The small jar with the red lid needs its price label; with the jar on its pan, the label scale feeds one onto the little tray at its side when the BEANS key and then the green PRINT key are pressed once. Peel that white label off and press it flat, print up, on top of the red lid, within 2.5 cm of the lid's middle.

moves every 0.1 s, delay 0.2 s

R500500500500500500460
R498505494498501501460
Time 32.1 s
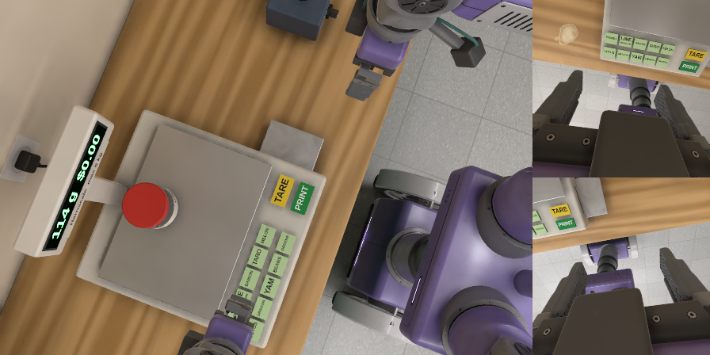C584 R531653308500600500535500594094e600618294 L482663213500600500535500594094e548624185

R494513484496503503460
R490521473493505505500
R486528463491506507460
R484532458490506508460
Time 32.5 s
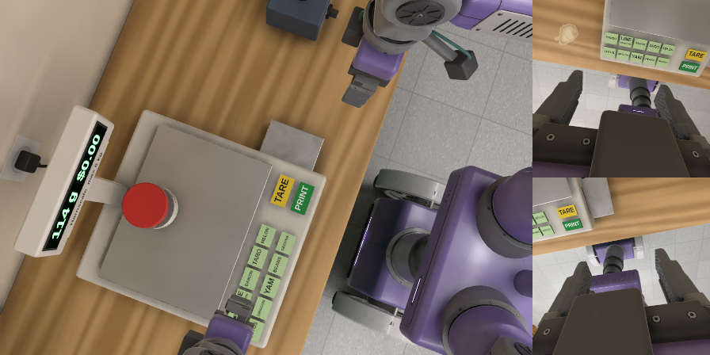C584 R529657303497600496538505592076e602618294 L482663213500600500535500594094e548624185

R483533457489507508460
R483533457488507508460
R483532457488507508460
R484532458489507508464
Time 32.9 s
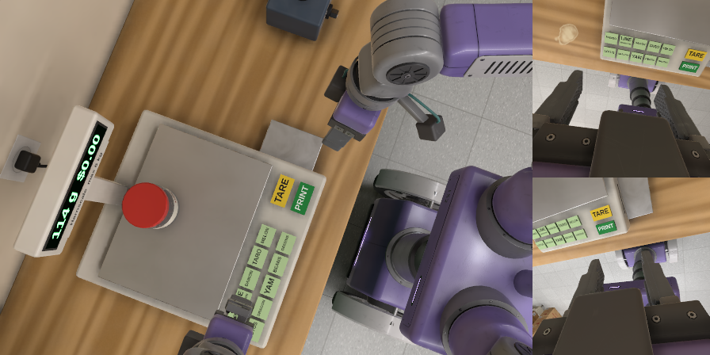C584 R522671285485597482546523586043e605616293 L482663213500600500535500594094e548624185

R484532458489507508500
R483532458489507508500
R483532458489507509500
R483532458489507509500
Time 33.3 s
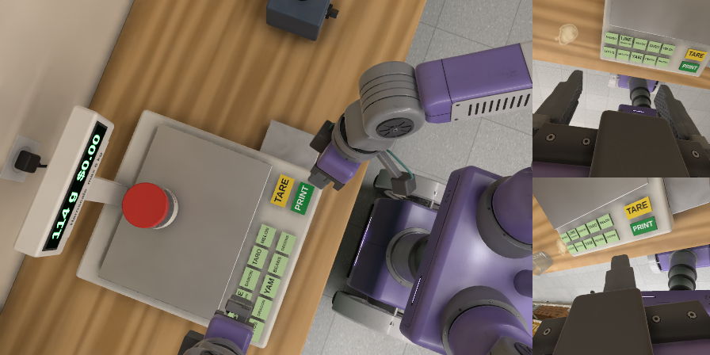C584 R515685267471590468550542575000e605616293 L482663213500600500535500594094e548624185

R483531458489507508500
R483533459488507508500
R483535461488508509500
R485539466489508509500
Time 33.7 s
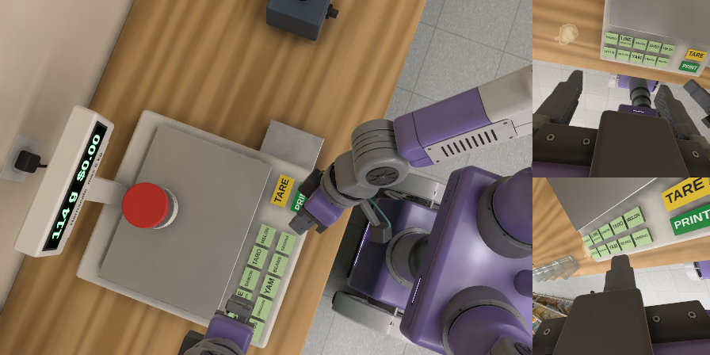C584 R507699248457580458552560561000e598618291 L482663213500600500535500594094e548624185

R487543471489507508500
R490537479490506507500
R493526488493505506500
R496517493496502504500
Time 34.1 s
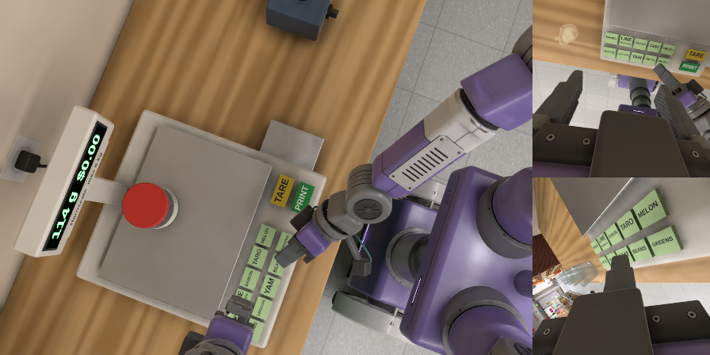C584 R501716234443567452550574544000e583628297 L482663213500600500535500594094e548624185

R499514497
R500511500
R500508500
R500506500
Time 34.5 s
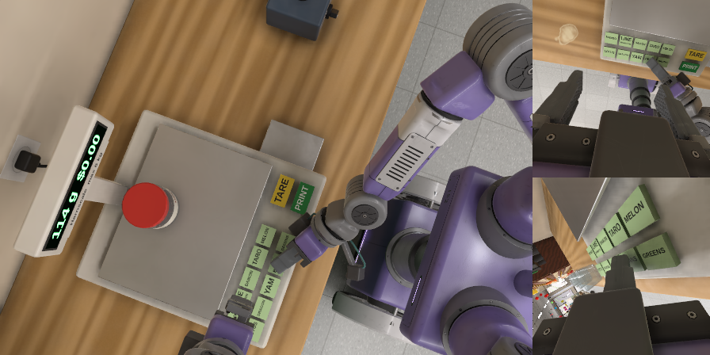C584 R500724232439562450548579539000e574640306 L482663213500600500535500594094e548624185

R500505500
R500505500
hold
hold
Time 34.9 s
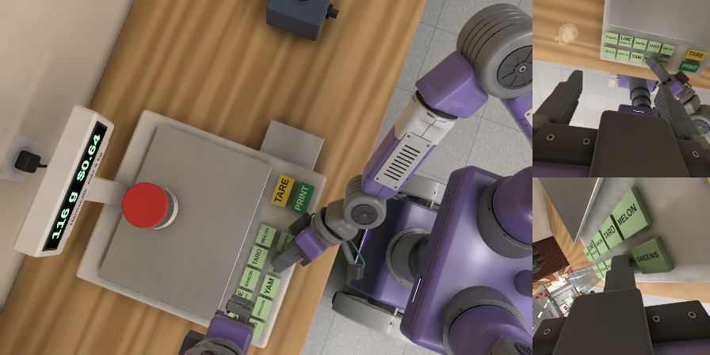C584 R500725232439561450547579539000e572643307 L482663213500600500535500594094e548624185

R500496501
R501488504
R506483518
R513484532
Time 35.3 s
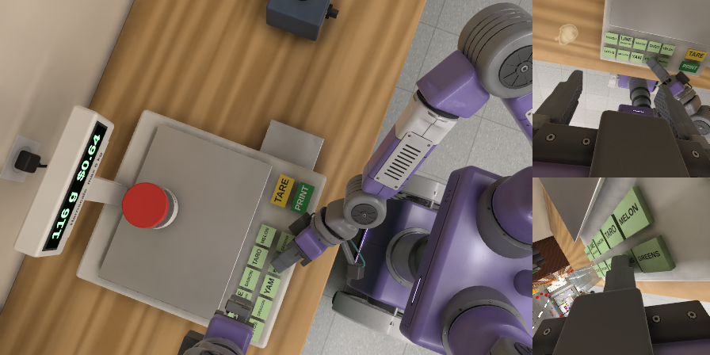C584 R500724232439561450547579539000e573642307 L482663213500600500535500594094e548624185

R516489542
R516495544
R516501544
R516504542
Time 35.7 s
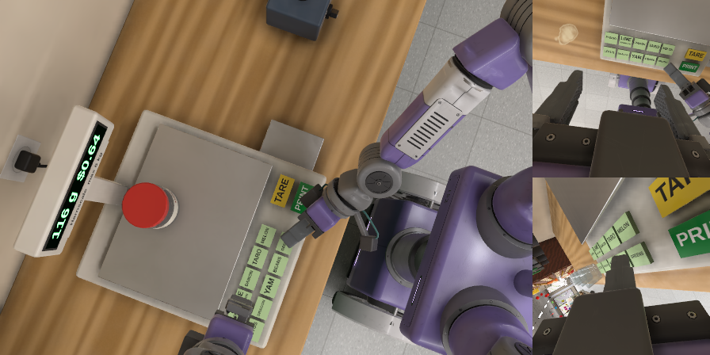C584 R506718246439562450548579539000e585637314 L482663213500600500535500594094e548624185

R512508533
R508511521
R503511509
R501510502
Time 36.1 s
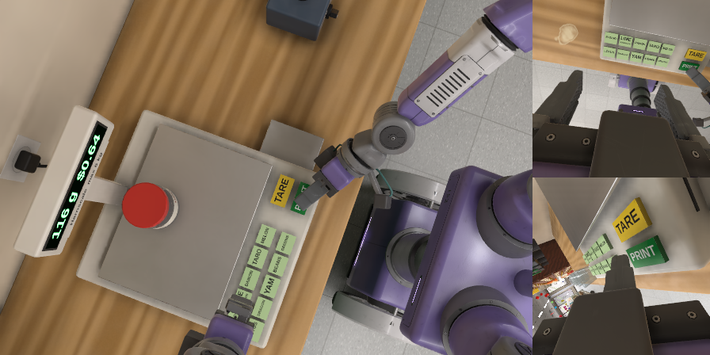C584 R512721262439562450548579539000e597640325 L482663213500600500535500594094e548624185

R500509500
R500507500
R499505500
R499505500
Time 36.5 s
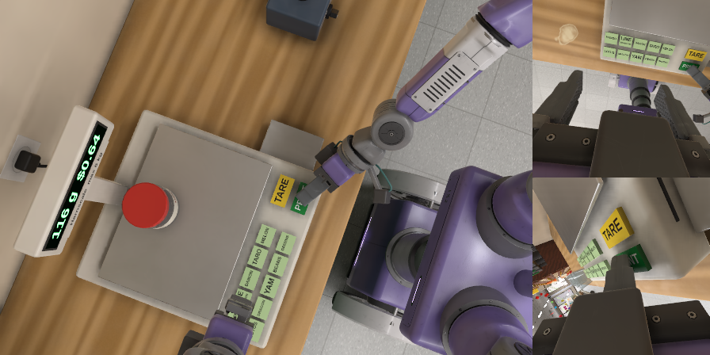C584 R512725264439562450547579539000e597644328 L482663213500600500535500594094e548624185

R499504500
hold
hold
R500496502500501499514
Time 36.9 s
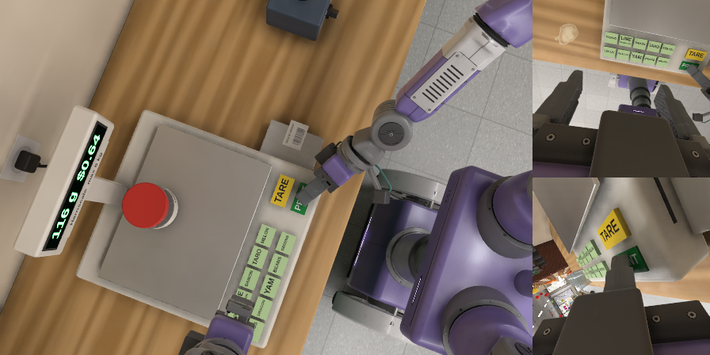C584 R512725264439561450547579539000e597645329 L482663213500600500535500594094e548624185

R501489505500501500500
R505487518499504503500
R509490531497507505500
R511498540496509507500
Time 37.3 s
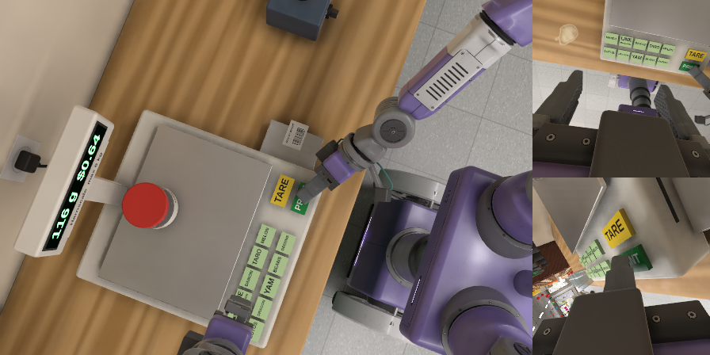C584 R513722265438561451547579538000e599643329 L482663213500600500535500594094e548624185

R512505542496510508500
R512508543496511509500
R512508543496510509500
R511511543495510509500
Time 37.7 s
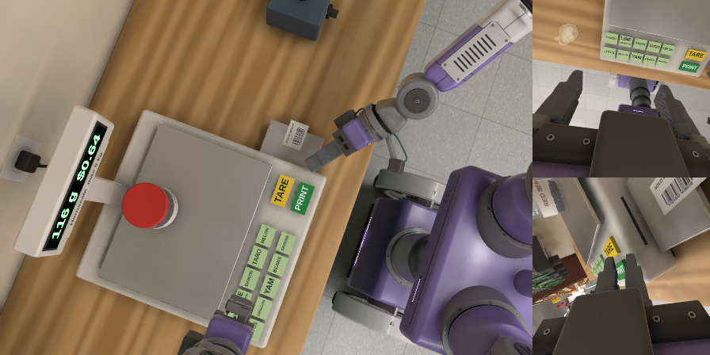C584 R518722283425551457543586527014e615652339 L482663213500600500535500594094e548624185

R510515541495511509500
R507523535495512509500
R504529527495511509500
R501526517497509507500
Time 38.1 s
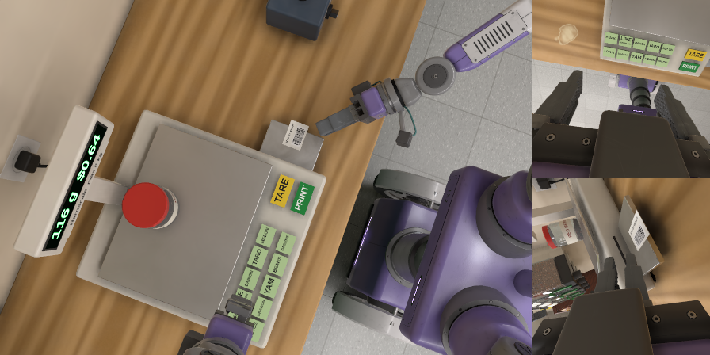C584 R523728301413537468534593515014e635673347 L482663213500600500535500594094e548624185

R499519509498506504500
R499510503
hold
R500501500500500500500
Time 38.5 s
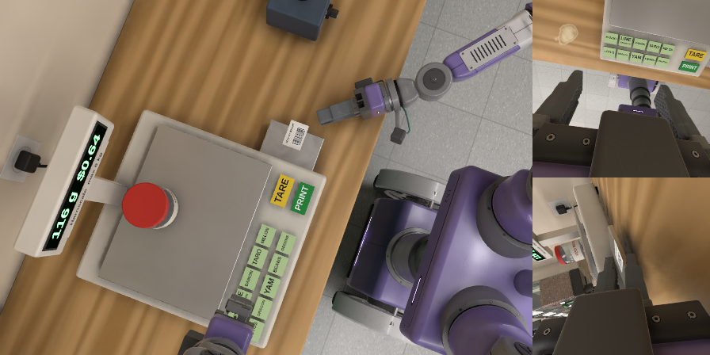C584 R523738307407528476527596507014e644697347 L482663213500600500535500594094e548624185

hold
hold
R493501498
R487503495
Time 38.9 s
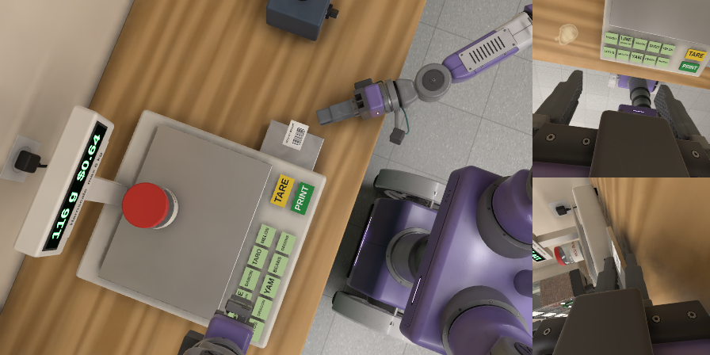C584 R523738308407528477527596507014e644698347 L482663213500600500535500594094e548624185

R485503495
R487501496
R491500497
R494501498
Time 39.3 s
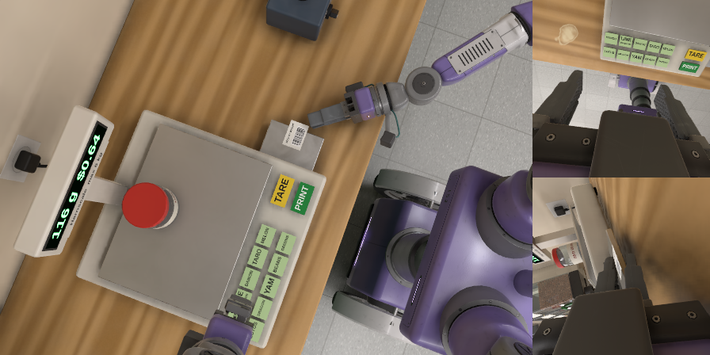C584 R518739306407528476527596507014e639699348 L482663213500600500535500594094e548624185

R496501499
hold
hold
hold
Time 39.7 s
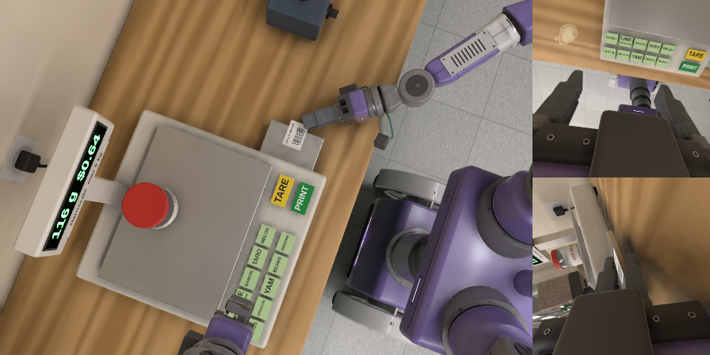C584 R515739305407528476527596507014e635700349 L482663213500600500535500594094e548624185

R500499500500500500486
hold
R500500500
hold
hold
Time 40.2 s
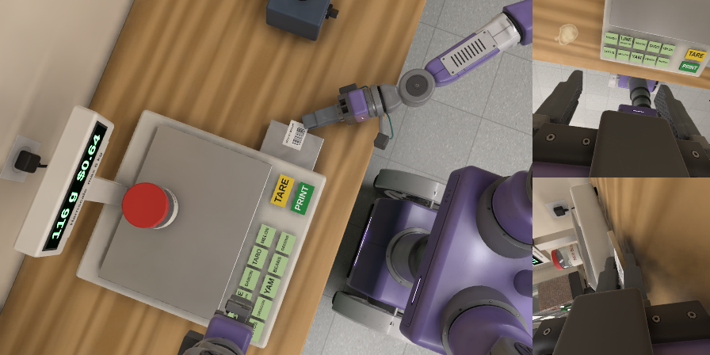C584 R515739305407528476527596507004e635699349 L482663213500600500535500594094e548624185

hold
hold
hold
R501496500
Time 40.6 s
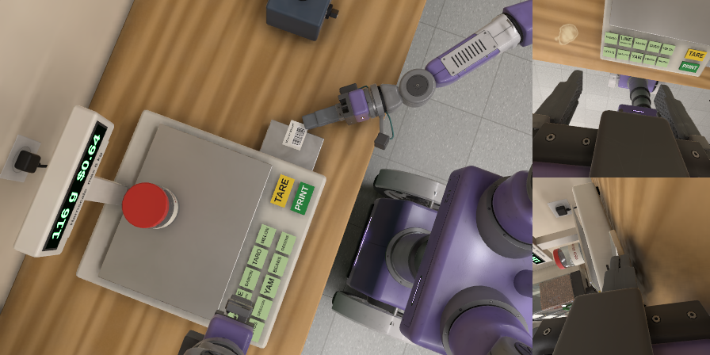C584 R515739305406526476526596506000e635700348 L482663213500600500535500594094e548624185

R500488500
R499478499501500500500
R497468498500499502500
R491460495499498504500
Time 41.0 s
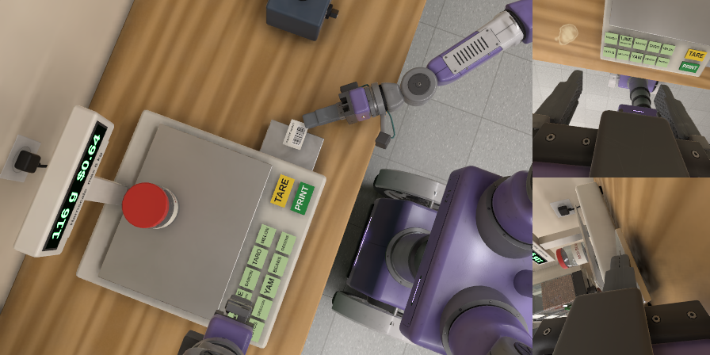C584 R515735305406527477526596506000e635698349 L482663213500600500535500594094e548624185

R484455490499498505500
R474457485498498505500
R467463482498498506500
R462469480498498506500
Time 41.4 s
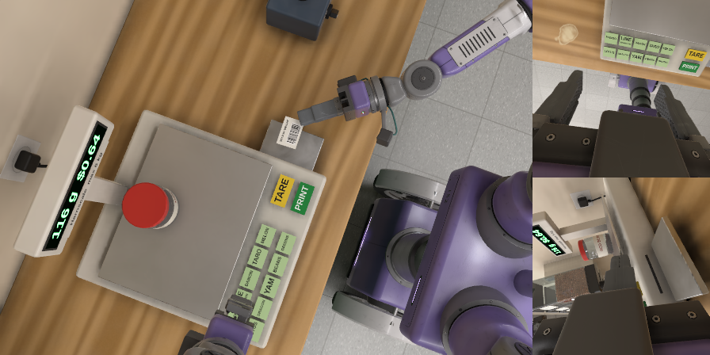C584 R510717302406521474520598505000e632687349 L482663213500600500535500594094e548624185

R461471478498498505500
R461472478499498505500
R461473478499498506500
R460474478498499506500
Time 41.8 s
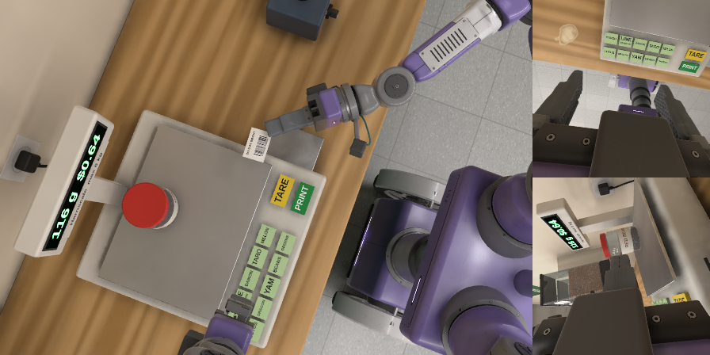C584 R493703293405512470512599503000e615683349 L482663213500600500535500594094e548624185

R459476477498499505500
R457481476499499504500
R456487476
R455494476500500501500
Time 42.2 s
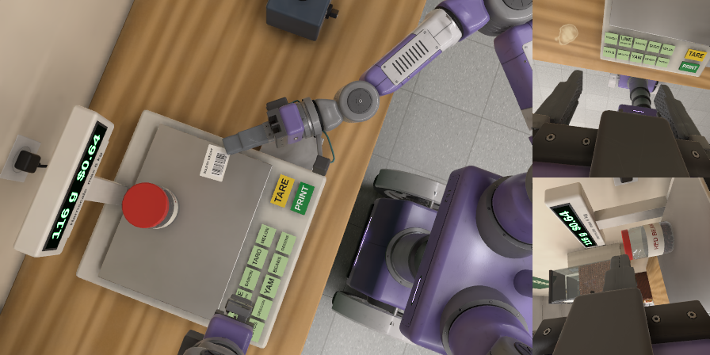C584 R475692283405504468504600501000e596683344 L482663213500600500535500594094e548624185

R457499477
R466502482
R478502488500500500500
R490501495
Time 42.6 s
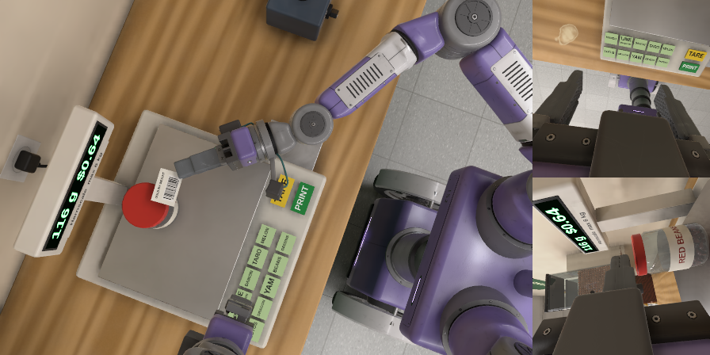C584 R456689273405502467502600501000e577682333 L482663213500600500535500594094e548624185

hold
hold
hold
hold
hold
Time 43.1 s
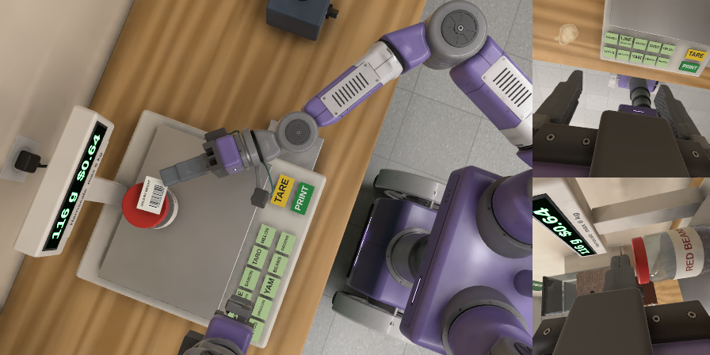C584 R452690271405502467502600501000e571683329 L482663213500600500535500594094e548624185

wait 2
R498504499
R495508498
R495509497
R497509498
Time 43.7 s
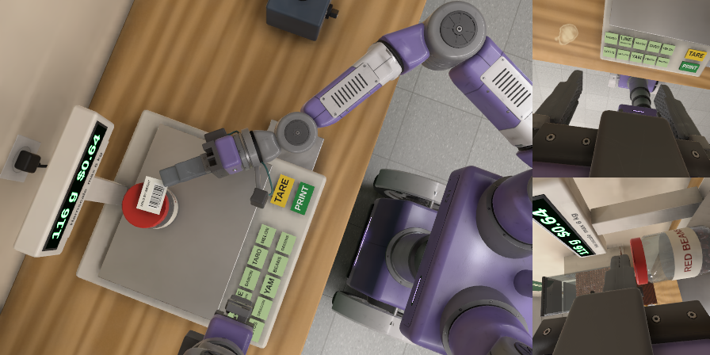C584 R452691270405502467502600501000e571684329 L482663213500600500535500594094e548624185

R499508499
R500506500
R500504500
hold
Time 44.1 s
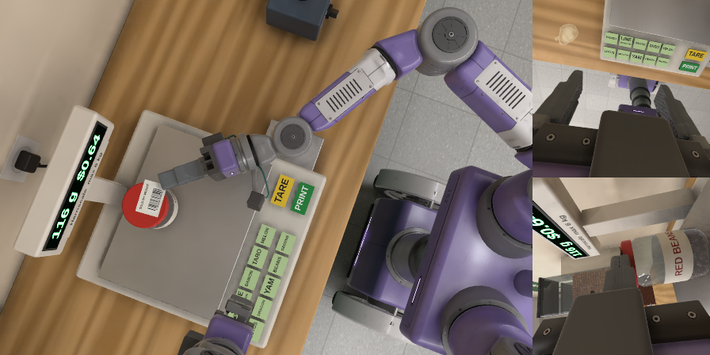C584 R451694270405502467502600501000e570688328 L482663213500600500535500594094e548624185

hold
R500500500500500500500
hold
hold
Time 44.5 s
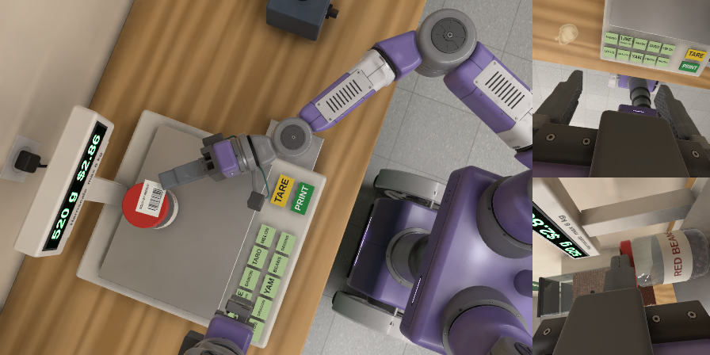C584 R451695270405501468501600500000e570689328 L482663213500600500535500594094e548624185

hold
R500501500500500499518
hold
hold
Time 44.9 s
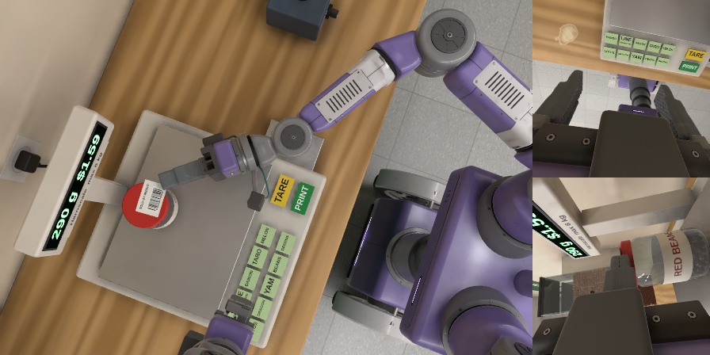C584 R451695270405501468501600500000e570689328 L482663213500600500535500594094e548624185

hold
hold
hold
hold
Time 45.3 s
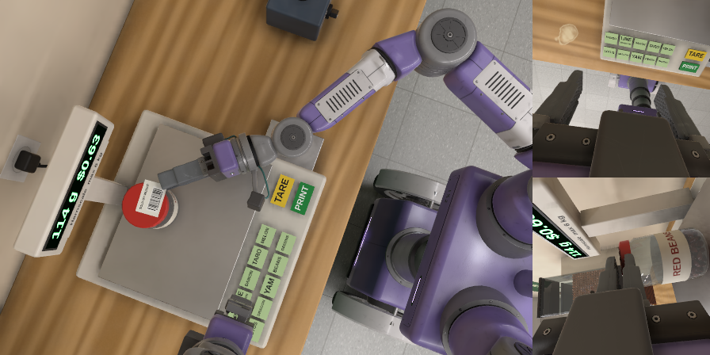C584 R451695270405502468502600500017e570689328 L482663213500600500535500594094e548624185

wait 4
R499499499
hold
R500500500
hold
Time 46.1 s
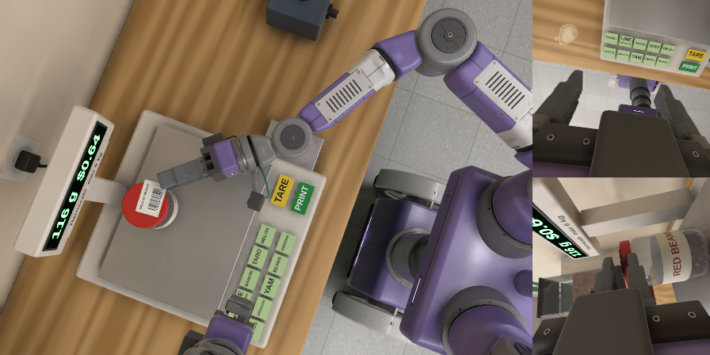C584 R450695269405502468502600500018e570688328 L482663213500600500535500594094e548624185

hold
R506500502501500497500
R514499505503500494500
R512492504504499490500
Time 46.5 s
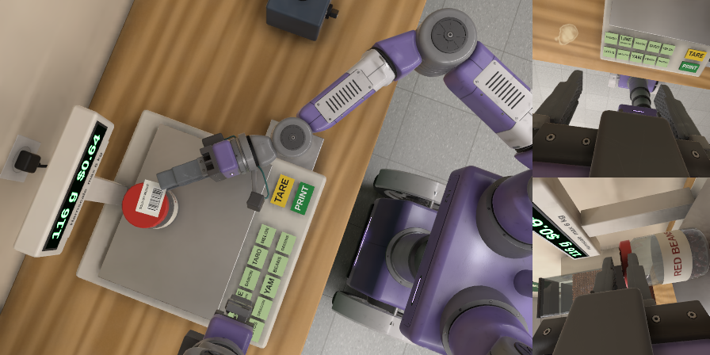C584 R450695269405502468502600500018e570688328 L482663213500600500535500594094e548624185

R504484501504499488500
R493481497505500487500
R483485493505501487500
R480490484503501491500
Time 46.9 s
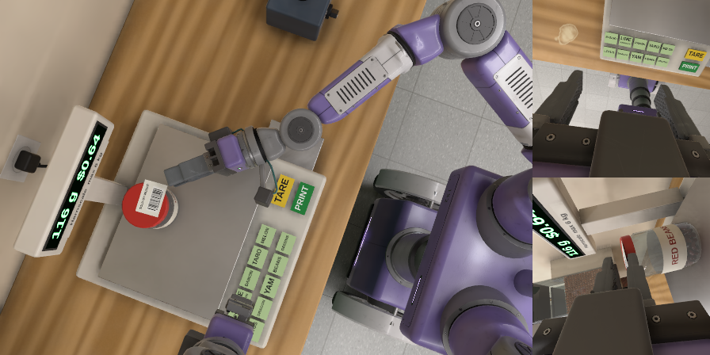C584 R454691271407516467515599505018e573669327 L482663213500600500535500594094e548624185

R482498475
R488506480
R493509491
R497510498
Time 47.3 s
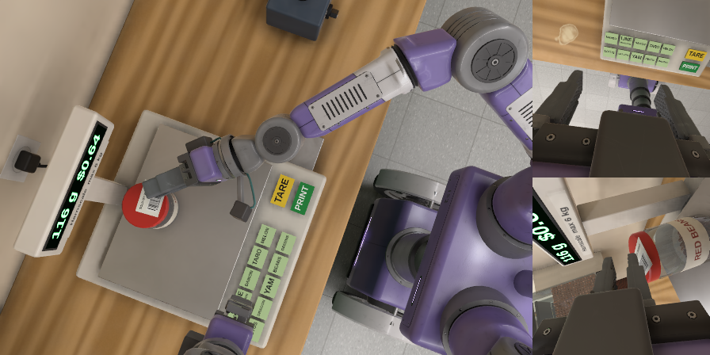C584 R447687264410529469528596510018e567651309 L482663213500600500535500594094e548624185

R499508500
R500506500
hold
hold
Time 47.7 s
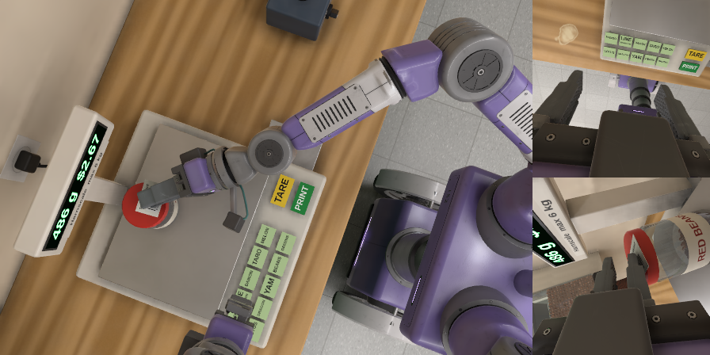C584 R445690262409529469527596510017e565654308 L482663213500600500535500594094e548624185

R500496500
R501487501
R510476504
R522471507
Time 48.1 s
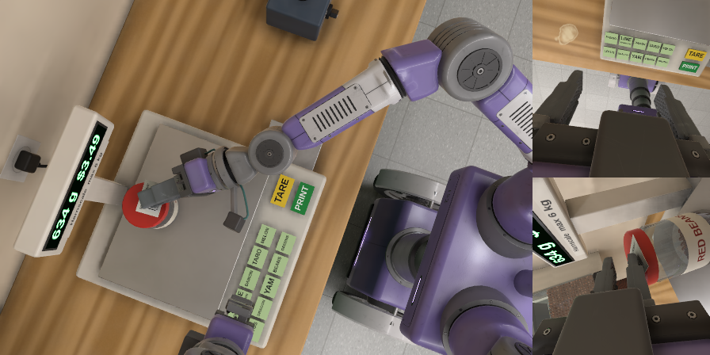C584 R445690262409529469527596510018e565654308 L482663213500600500535500594094e548624185

R533475512
R537482513
R531488511
R522491508
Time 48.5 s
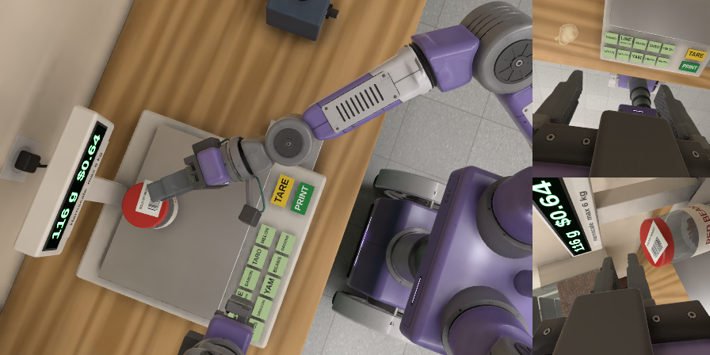C584 R454679265410529469528596510018e574643310 L482663213500600500535500594094e548624185

R512495503
hold
hold
R499501501
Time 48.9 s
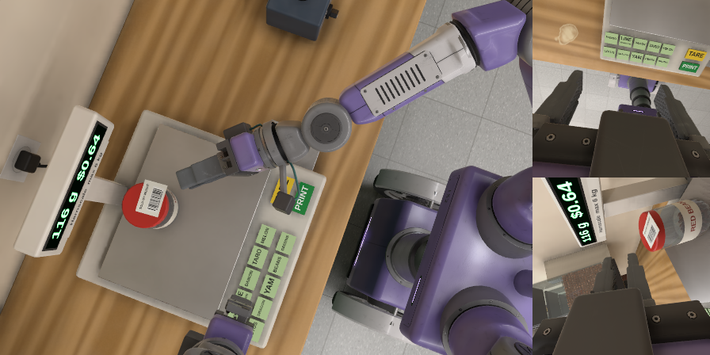C584 R464675268410529469528596510018e584638314 L482663213500600500535500594094e548624185

hold
hold
hold
hold
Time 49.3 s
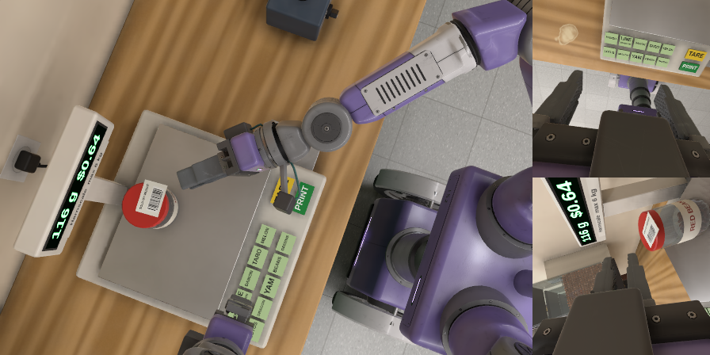C584 R464675268410529469528596510018e584638314 L482663213500600500535500594094e548624185

hold
hold
hold
hold
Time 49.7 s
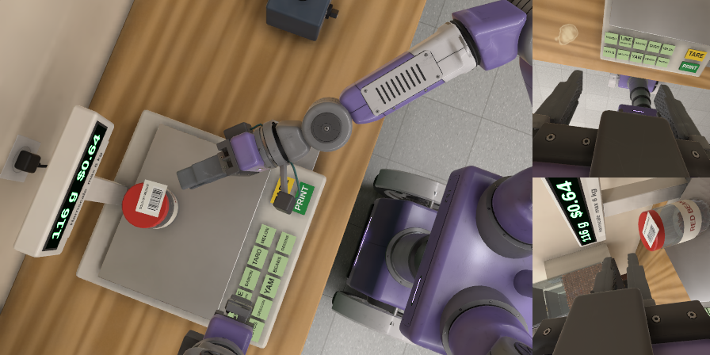C584 R464675268410529469528596510018e584638314 L482663213500600500535500594094e548624185

hold
hold
hold
hold
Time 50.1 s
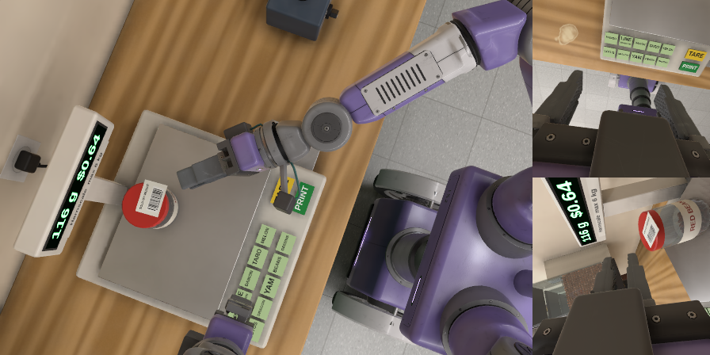C584 R464675268410529469528596510018e584638314 L482663213500600500535500594094e548624185

done
